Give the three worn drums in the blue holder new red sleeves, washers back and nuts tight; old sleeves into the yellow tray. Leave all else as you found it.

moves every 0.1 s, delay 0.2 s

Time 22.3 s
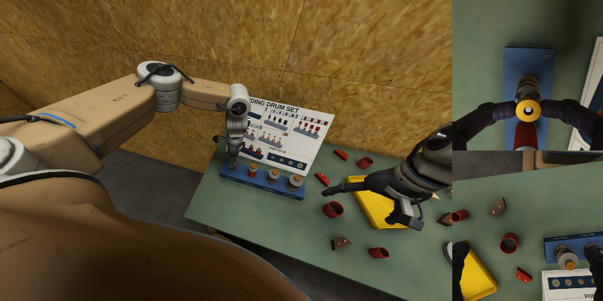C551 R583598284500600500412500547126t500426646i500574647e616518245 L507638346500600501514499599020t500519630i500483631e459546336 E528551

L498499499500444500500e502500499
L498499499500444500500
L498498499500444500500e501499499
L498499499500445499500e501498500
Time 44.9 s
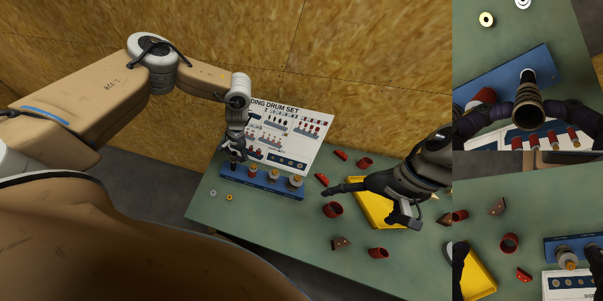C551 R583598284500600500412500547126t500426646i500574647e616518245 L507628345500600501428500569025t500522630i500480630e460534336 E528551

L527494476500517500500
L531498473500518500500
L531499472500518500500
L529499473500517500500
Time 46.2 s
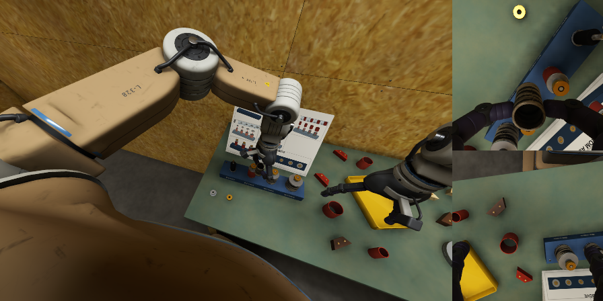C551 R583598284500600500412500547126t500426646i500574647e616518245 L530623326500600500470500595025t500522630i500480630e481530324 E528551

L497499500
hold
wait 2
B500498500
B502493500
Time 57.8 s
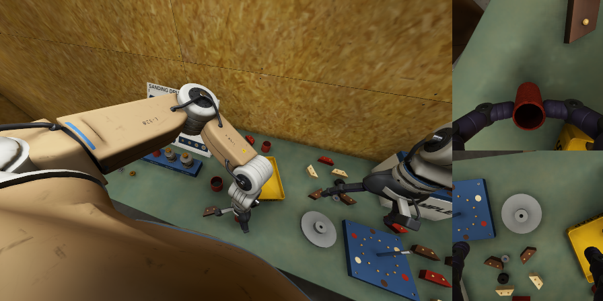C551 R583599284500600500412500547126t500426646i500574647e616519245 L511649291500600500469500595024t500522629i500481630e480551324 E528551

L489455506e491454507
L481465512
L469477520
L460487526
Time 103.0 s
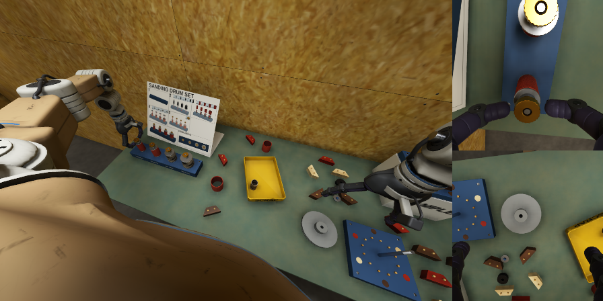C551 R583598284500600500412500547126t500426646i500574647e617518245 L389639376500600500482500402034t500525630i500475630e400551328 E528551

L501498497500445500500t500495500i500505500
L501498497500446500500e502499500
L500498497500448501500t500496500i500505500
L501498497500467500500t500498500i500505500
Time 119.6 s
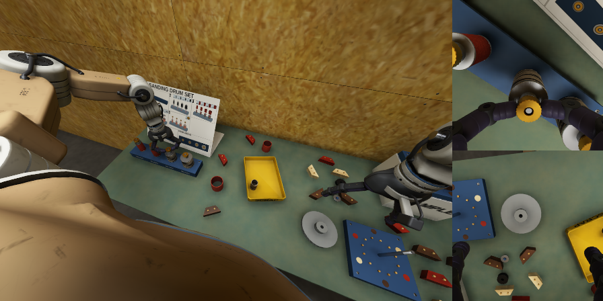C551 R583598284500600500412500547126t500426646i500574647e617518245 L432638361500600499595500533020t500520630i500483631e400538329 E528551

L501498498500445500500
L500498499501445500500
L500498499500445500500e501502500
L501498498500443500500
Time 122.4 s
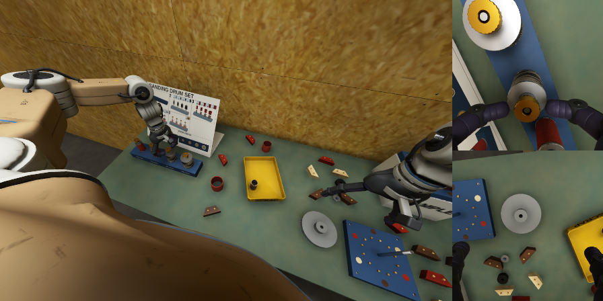C551 R583599284500600500412500547126t500426646i500574647e617518245 L431638361500600500429500430035t500526630i500474630e397546327 E528551

L500498498500556500500e503495503
L500498499500556500500
L500498499500556500500
L501498498501556500500
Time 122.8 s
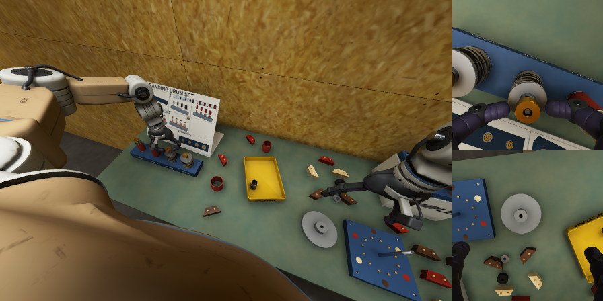C551 R583598284500600500412500547126t500426646i500574647e617518245 L431638361500600500400500504034t500526630i500475630e398544327 E528551

L501499498501555500500
L500499498500556500500e504496503
L501498499500555500500
L501498499501556500500
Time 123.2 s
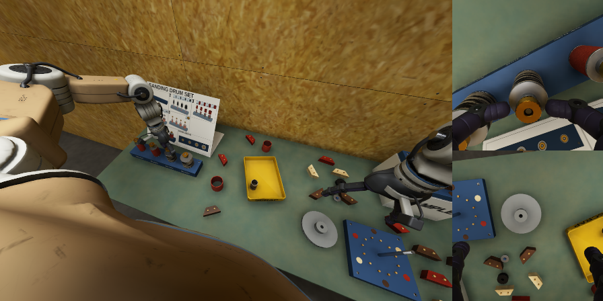C551 R583598284500600500412500547126t500426646i500574647e617518245 L432638361500600500436500577034t500526630i500475630e398543327 E528551

L500498498501556500500
L499498498500555501500
L500498498500555500500e505494504
L501498498500555500500
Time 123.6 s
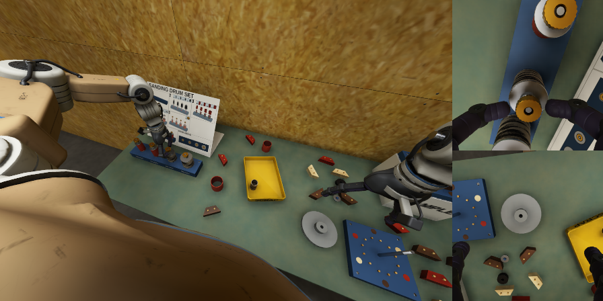C551 R583598284500600500412500547126t500426646i500574647e617518245 L431638361500600500514500599034t500526630i500475630e398541328 E528551

L501498499501556500500
L501498499500557500500
L500498498500555500500
L500498498500556500500
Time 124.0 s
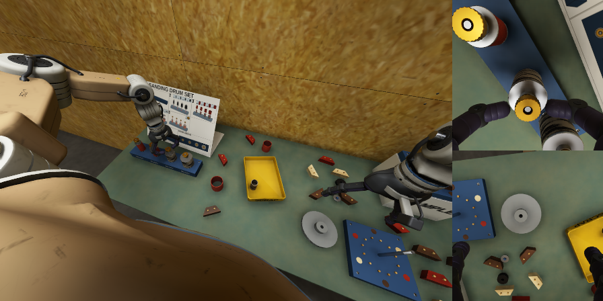C551 R583598284500600500412500547126t500426646i500574647e617518245 L432638361500600500582500558034t500526630i500475630e399539328 E528551

L500498498500555500500e505494503
L500498498500557500500t500495500i500505500
L500498499501556500500
L501499499500542500500t500496500i500505500
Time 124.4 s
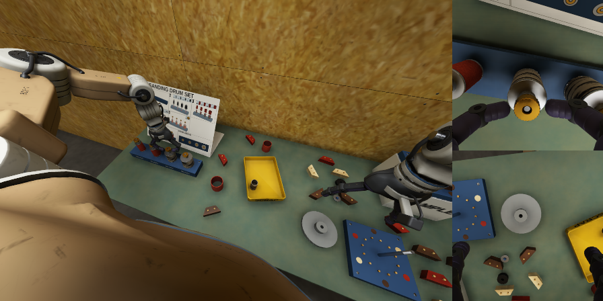C551 R583598284500600500412500547126t500426646i500574647e617518245 L432638361500600499599500489034t500526630i500475630e400538329 E528551

L501499498500521500500t500498500i500505500
L501498498t500498500i500501500
Lt500497500i500499500
Lt500497500
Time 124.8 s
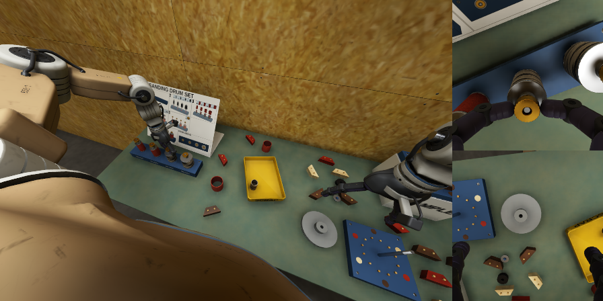C551 R583598284500600500412500547126t500426646i500574647e617518245 L432638361500600500575500434024t500521630i500480631e401536329 E528551

L500498499500487500500t500496500
L500498499500465500500t500500499i500505498
L500498499500450500500t500498497i500509496
L500498499500445500500t500496496i500512494
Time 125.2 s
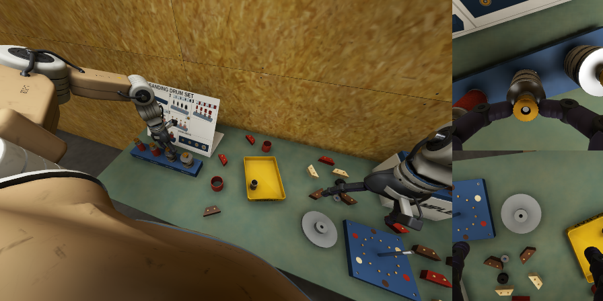C551 R583598284500600500412500547126t500426646i500574647e617518245 L432638361500600500584500445023t500518631i500478631e400537329 E528551

L500498498500443500500t500495497i500510496e501502501
L501498498500445500500t500494498
L501498498500444500500
L500498498500444500500
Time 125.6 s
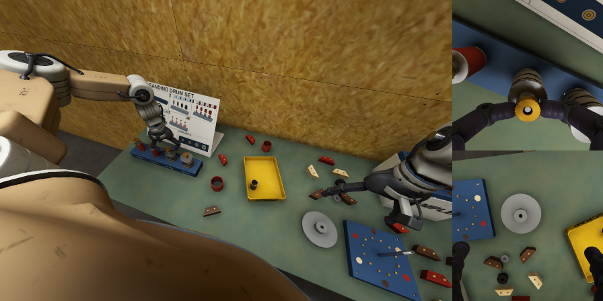C551 R583598284500600500412500547126t500426646i500574647e617518245 L432638361500600500599500513020t500519629i500482629e399538329 E528551

L500498498500444501500t500494497
L500498498500445501500
L500498498500445500500
L500498498500445500500e501502500
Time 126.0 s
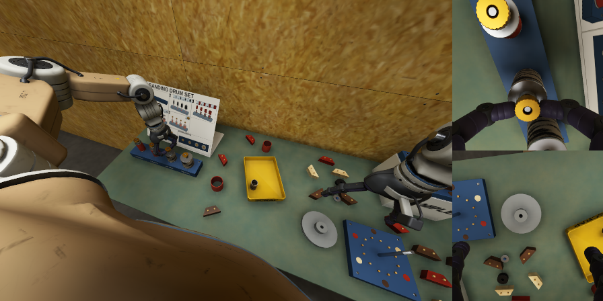C551 R583598284500600500412500547126t500426646i500574647e617518245 L432638361500600500557500582020t500518630i500482630e399540328 E528551

L500498497500444500500
L500498497500443500500
L500498497500444500500
L500498497500445500500
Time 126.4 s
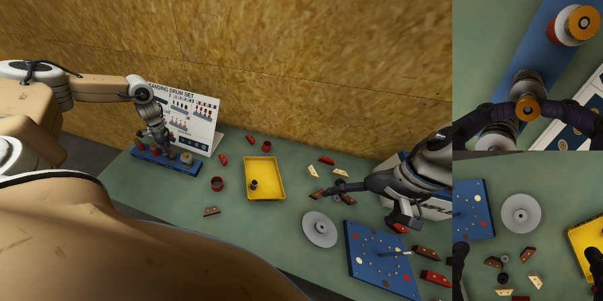C551 R583598284500600500412500547126t500426646i500574647e617518245 L432638361500600500468500595020t500519630i500482630e398542328 E528551

L500498497500444500500
L500498497500444500500e502501501
L501498497500443500500
L501498498500444500500
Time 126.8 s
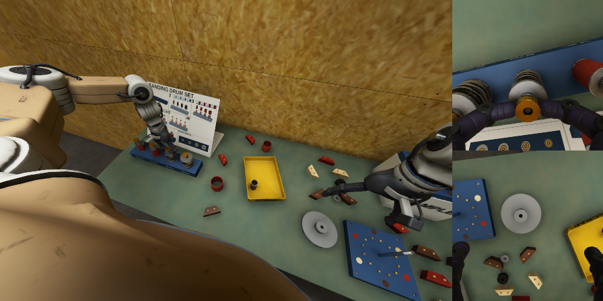C551 R583598284500600500412500547126t500426646i500574647e617518244 L431638361500600500409500542020t500519630i500482630e397544327 E528551

R500499498 L501498498500444500500
L501498497500443500500
L501498497500443500500
L501498498500445500500
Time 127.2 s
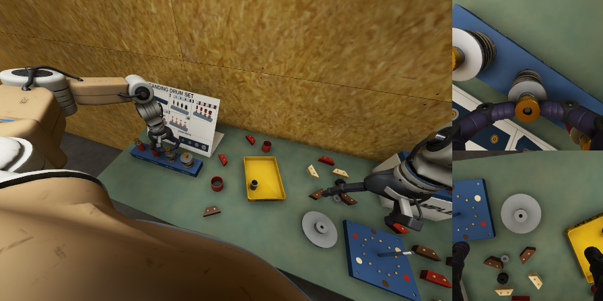C551 R583598284500600500412500547126t500426646i500574647e617518245 L432638361500600500408500461020t500518630i500482630e398545327 E528551

L501498498500445500500e502501501
L501498498500444500500
L501498498500444500500t500497498i500505498
L501498498501444500500t500501500i500501500
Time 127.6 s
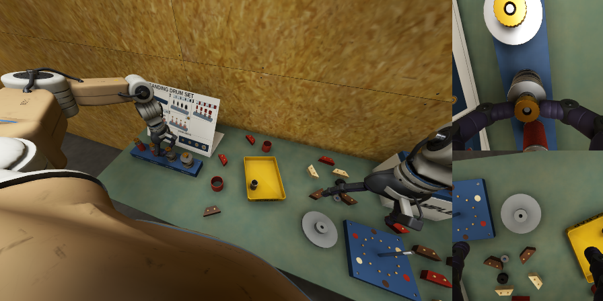C551 R583598284500600500412500547126t500426646i500574647e617518245 L431638361500600500467500406020t500518629i500481630e398546327 E528551

L501498498501469500500t500502500i500498500
L501498498500513500500t500504500i500496500
L501498498500544500500t500506501i500495500
L500498499500554500500t500505500i500495500e503496502
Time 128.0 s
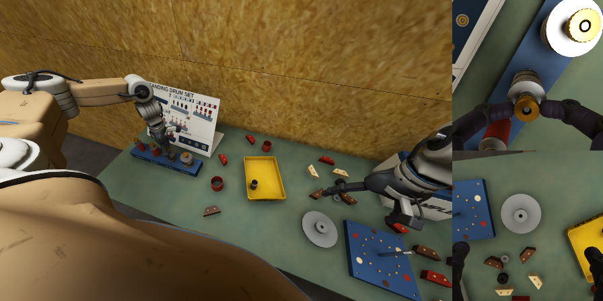C551 R583598284500600500412500547126t500426646i500574647e617518245 L432638361500600500521500402024t500520630i500479631e397547326 E528551

L500498499500557500500t500503500i500497500
L500498499500556500500i500499500
L500499498500556500500
L501498499500556500500e503495503
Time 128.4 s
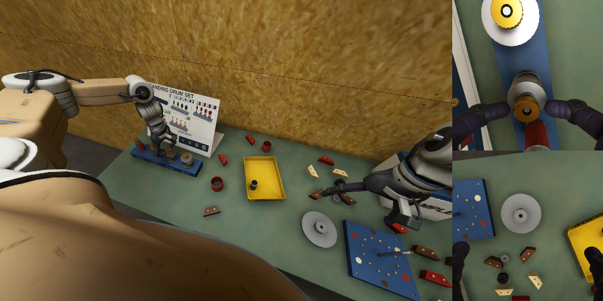C551 R583599284500600500412500547126t500426646i500574647e617519245 L432638361500600500445500416034t500525630i500474631e398546327 E528551

L501498499500556500500
L500498499500556500500
L500498498500556500500
L500498498500555500500
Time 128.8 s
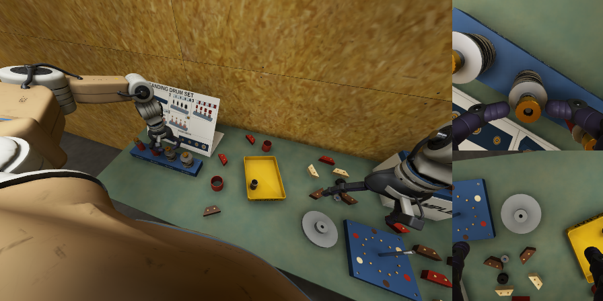C551 R583598284500600500412500547126t500426646i500574647e617518245 L432637361500600500401500485034t500526630i500474631e398544327 E528551

L500498498500556500500
L501498498500556500500e504495503
L501498498500556500500
L501498499501556500500
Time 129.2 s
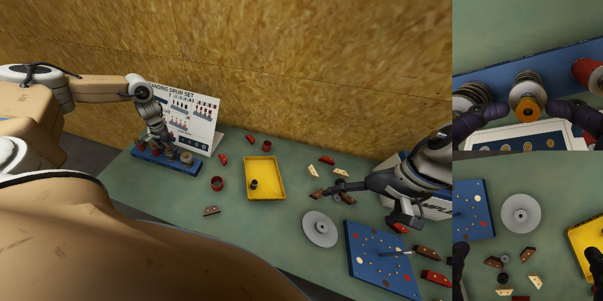C551 R583598284500600500412500547126t500426646i500574647e617518245 L431637361500600500415500553034t500526630i500474631e398543327 E528551

L500499499501556500500
L500499499500557500500
L500498498500555500500e504494503
L500498498500555500500
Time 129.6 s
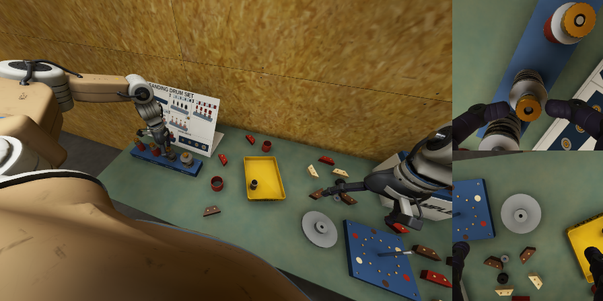C551 R583598284500600500412500547126t500426646i500574647e617518245 L432638361500600500494500600034t500526630i500474631e398542328 E528551

L501498498500556500500
L500498499500556500500
L500498499501555500500
L500498498501555500500
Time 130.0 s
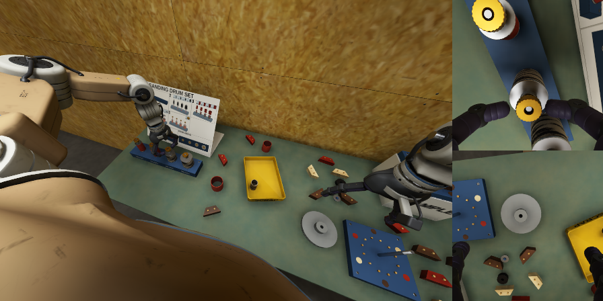C551 R583598284500600500412500547126t500426646i500574647e617518245 L432638361500600499569500572034t500526630i500474631e399540328 E528551

L501498498500556500500t500494500i500505500
L501498499500556500500e506493504
L501498499500544500500i500505500
L500498499500521500500i500505500
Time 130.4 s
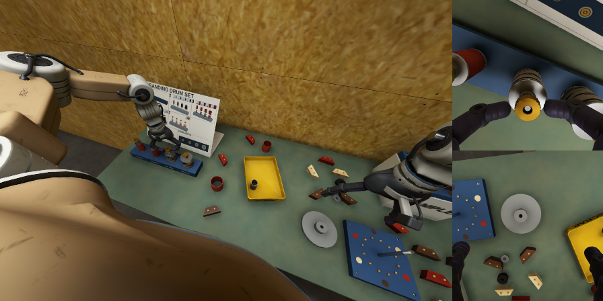C551 R583598284500600500412500547126t500426646i500574647e617518245 L432638361500600500600500498029t500522630i500477631e399539329 E528551

Lt500499500i500505500
Lt500503500i500501500
Lt500500499i500504498
L501498498500488500500t500497498i500507496
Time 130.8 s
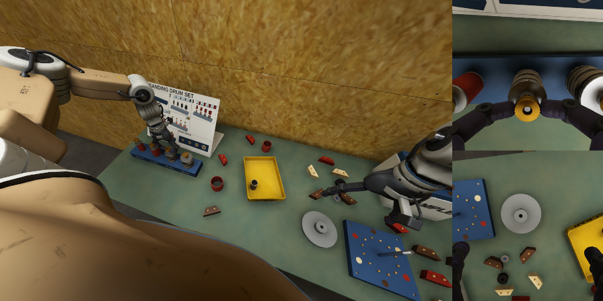C551 R583598284500600500412500547126t500426646i500574647e617518245 L431638361500600500595500469023t500520630i500481631e400537329 E528551

L501498498500467500500t500495498i500510495
L501498498500451500500t500496498
L501498498500446500500t500495498i500511495
L501498498500445500500i500510496
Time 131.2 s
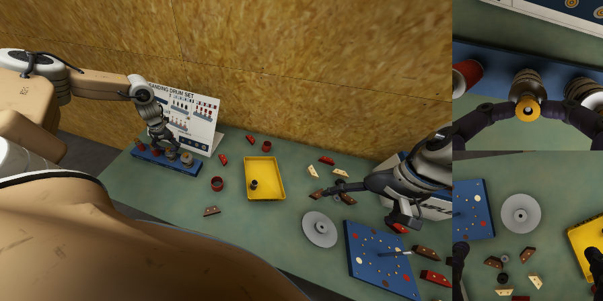C551 R583598284500600500412500547126t500426646i500574647e617518245 L432638361500600500600500490021t500520629i500482630e400538329 E528551

L501498498500445501500
L501498499500445501500t500494498
L501498499500446500500e501501500
L500498499501446500500
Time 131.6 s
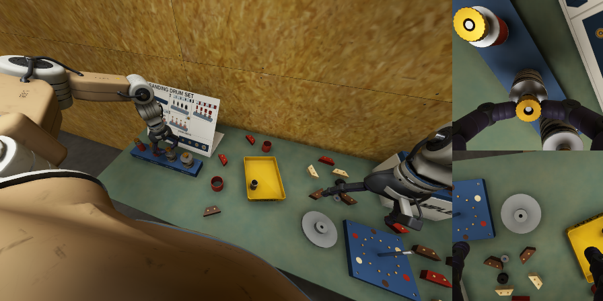C551 R583598284500600500412500547126t500426646i500574647e617518245 L432638361500600499569500573020t500519629i500483630e399540328 E528551

L500498498500447501500
L500498498500446500500
L500498499500446500500
L500498498500445500500
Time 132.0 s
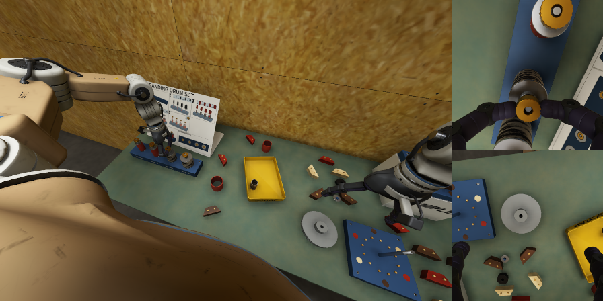C551 R583598284500600500412500547126t500426646i500574647e617518245 L432638361500600500496500600020t500519629i500483630e398541328 E528551

L500498498500445500500
L500498498500445500500e502501501
L500498498500447500500
L501498498500447500500
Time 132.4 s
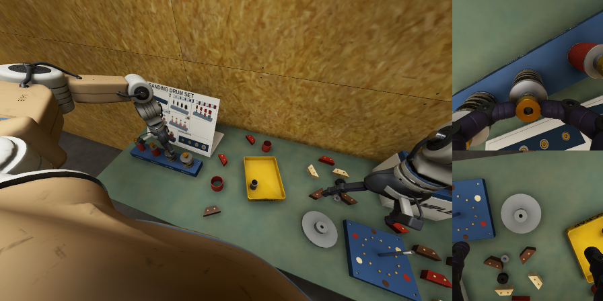C551 R583598284500600500412500547126t500426646i500574647e617518245 L431638361500600500424500565020t500519629i500483630e397543327 E528551

L500498498500446500500
L500498498500445500500
L500498498500446500500
L500498498500458500500
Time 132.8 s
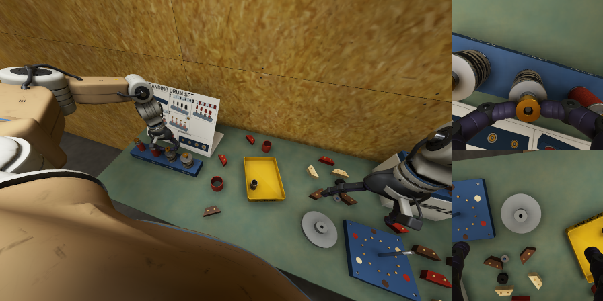C551 R583598284500600500412500547126t500426646i500574647e617518245 L432638361500600500400500491020t500519629i500483630e397544327 E528551

L500496498500480500500
L500495498
L501494498
L501495498
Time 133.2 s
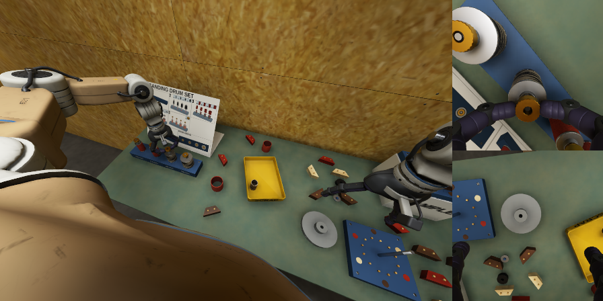C551 R583598284500600500412500547126t500426646i500574647e617518245 L431637361500600500416500446020t500519629i500482630e397545327 E528551

hold
hold
L500489497
L500482495
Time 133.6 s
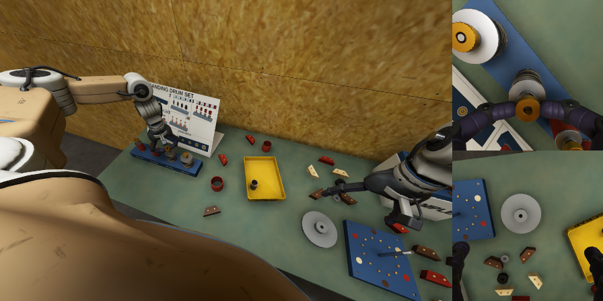C551 R583598284500600500412500547126t500426646i500574647e617518245 L432636361500600500416500446020t500519630i500482631e397545327 E528551

L498482486
L497487477
L496493465
L494498455
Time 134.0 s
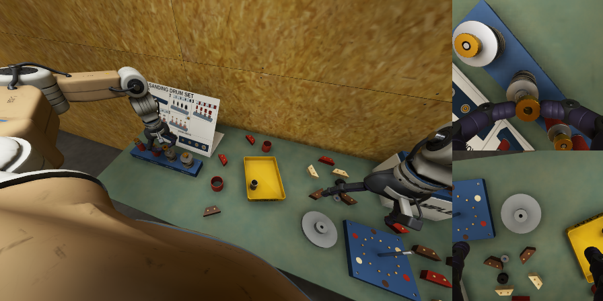C551 R583598284500600500412500547126t500426646i500574647e617518245 L431631357500600500416500446020t500519630i500482631e395543325 E528551

L493501452
L493506453
L495516461
L496527473
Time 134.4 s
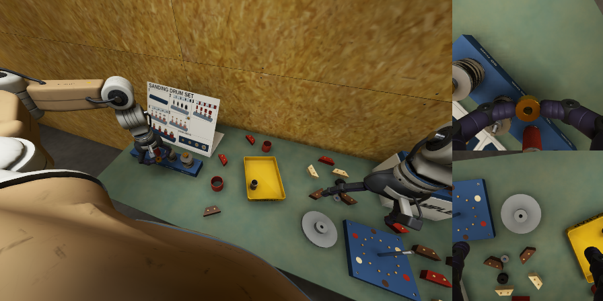C551 R583598284500600500412500547126t500426646i500574647e617518245 L429630342500600501416500446020t500519630i500482631e386542318 E528551

L498538485
L500545493e510513509
L500542497
L500536499
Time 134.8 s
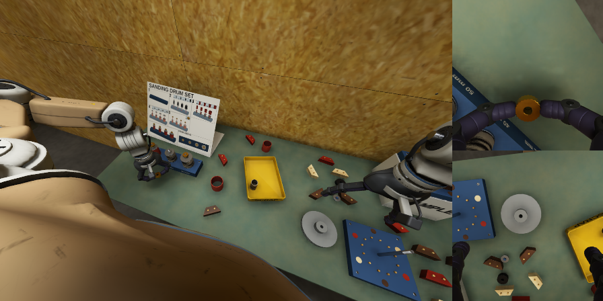C551 R583598284500600500412500547126t500426646i500574647e617518245 L427645330499600500416499446020t500519630i500482631e384545315 E528551

L500529499
L500521499
L500513499
L500508498
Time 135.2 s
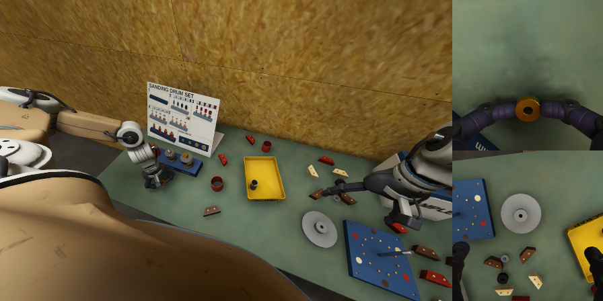C551 R583598284500600500412500547126t500426646i500574647e617518245 L427660330499600499416499446020t500519630i500482631e389551319 E528551

hold
hold
hold
hold
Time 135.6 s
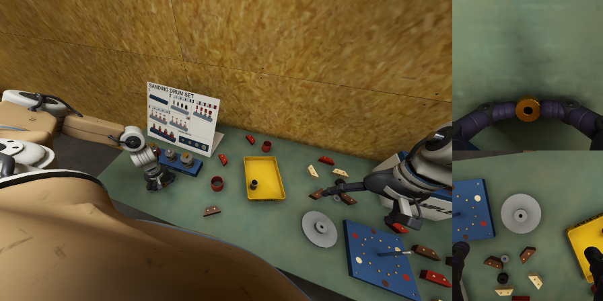C551 R583598284500600500412500547126t500426646i500574647e617518245 L427664329500600500416500446020t500519630i500482631e390554319 E528551

hold
L500498500
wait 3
Lt500497499i500505498
Lt500501500i500501500
Lt500502500i500498500
Lt500504500i500496500
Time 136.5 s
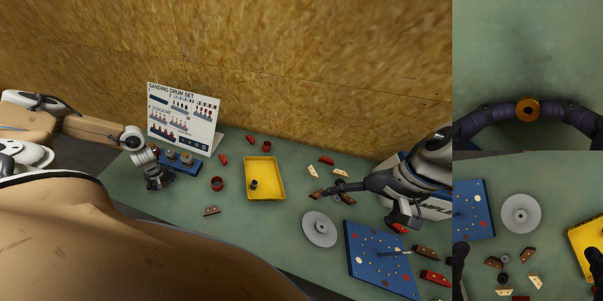C551 R583598284500600500412500547126t500426646i500574647e617518245 L427664330500600500416500446020t500519630i500482631e390554319 E528551

Lt500507501i500492500
Lt500506500i500493500
Lt500503500
Li500499499
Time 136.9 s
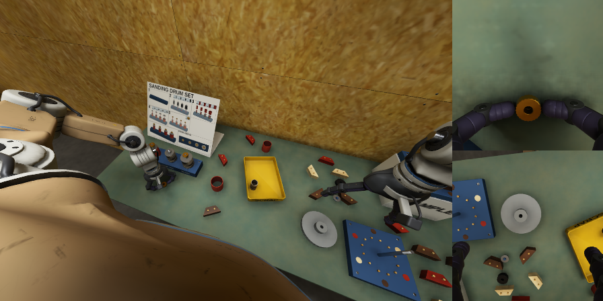C551 R583598284500600500412500547126t500426646i500574647e617518245 L427664330500600500416500446027t500523630i500479631e390554319 E528551

hold
Lt500499500
L500493499t500506500i500494500
L500482499t500506500
L501469499
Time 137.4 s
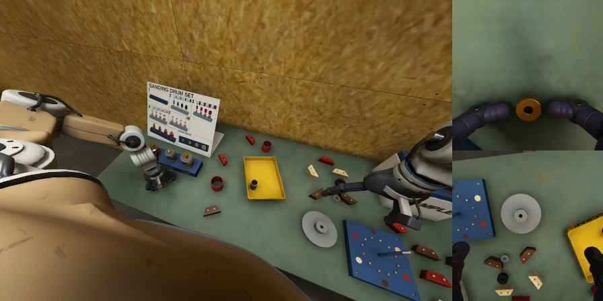C551 R583598284500600500412500547126t500426646i500574647e617518245 L427663330500600500416500446036t500527630i500474630e390554319 E528551

L501457498
L500450499
L500450502
L502454509
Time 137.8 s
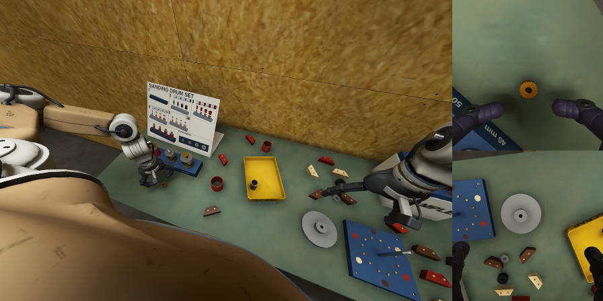C551 R583598284500600500412500547126t500426646i500574647e617518245 L427649330500600500416500446048t500533630i500469630e386548317 E528551

L503464518
L505475531
L507486542
L509494546e523499523
